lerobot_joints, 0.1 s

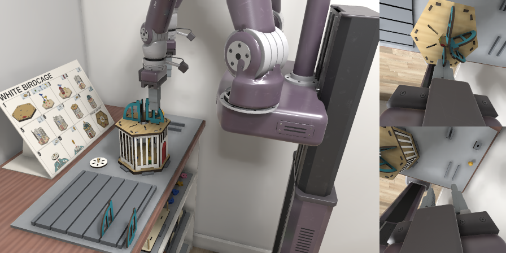R joints 4 8 40 101 0 31 -34, 396 -216 270, 1 0 -100, 50 -87 0, 39. L joints -33 21 35 99 0 25 33, 360 -4 225, 0 0 -100, 0 -100 0, 4. Torso joints 867. Base. Camera 29 847 625, 22 -86 -46, -96 -27 4
{"right_j1.pos": 4.4, "right_j2.pos": 8.3, "right_j3.pos": 39.8, "right_j4.pos": 100.7, "right_j5.pos": -0.1, "right_j6.pos": 30.7, "right_j7.pos": -34.1, "right_grip.pos": 42, "left_j1.pos": -32.8, "left_j2.pos": 20.8, "left_j3.pos": 35.0, "left_j4.pos": 98.9, "left_j5.pos": 0.1, "left_j6.pos": 25.2, "left_j7.pos": 32.8, "left_grip.pos": 4, "t1.pos": 866.9, "forward.pos": 0.0, "left.pos": 0.0, "turn_left.pos": 0.0}

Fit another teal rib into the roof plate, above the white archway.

{"right_j1.pos": 4.4, "right_j2.pos": 8.3, "right_j3.pos": 39.8, "right_j4.pos": 100.7, "right_j5.pos": -0.1, "right_j6.pos": 30.7, "right_j7.pos": -34.1, "right_grip.pos": 42, "left_j1.pos": -32.7, "left_j2.pos": 21.4, "left_j3.pos": 35.4, "left_j4.pos": 98.6, "left_j5.pos": 0.1, "left_j6.pos": 24.5, "left_j7.pos": 32.8, "left_grip.pos": 0, "t1.pos": 866.9, "forward.pos": 0.1, "left.pos": 0.0, "turn_left.pos": 0.0}
